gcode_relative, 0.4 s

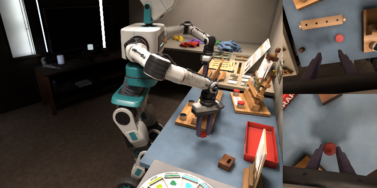R 427 -325 46, 1 -1 -100, -88 -48 0, 40. L 428 228 137, -1 0 -100, -20 -98 0, 54. Base. Camera 353 -1219 669, -24 87 -43, 97 26 -1

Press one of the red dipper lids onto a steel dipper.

T1 G91 G1 X-76.2 Y11.3 Z50.5 A0.1 B0.0 C4.3 S30.5
